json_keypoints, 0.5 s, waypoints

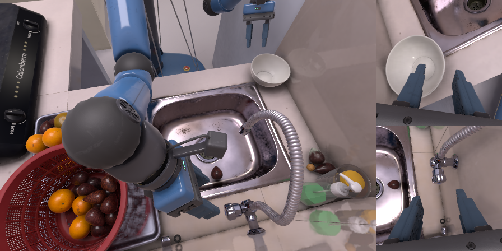R 596 -617 967, 59 12 -80, 66 -65 38, 51. L 498 -58 849, 40 -43 -81, -91 -19 -36, 42. Camera 577 -665 1332, -21 37 -91, 84 54 3
{"right": {"points": [525.4, -631.9, 1063.4, 572.4, -594.4, 953.7, 619.0, -640.6, 980.9]}, "left": {"points": [449.0, -6.2, 946.2, 469.1, -63.9, 838.3, 526.0, -52.0, 860.5]}}

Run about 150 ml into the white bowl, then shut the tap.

{"right": {"points": [544.3, -629.7, 1033.9, 591.3, -592.1, 924.1, 637.9, -638.3, 951.3]}, "left": {"points": [455.2, -17.0, 914.1, 475.2, -74.7, 806.2, 532.2, -62.8, 828.4]}}
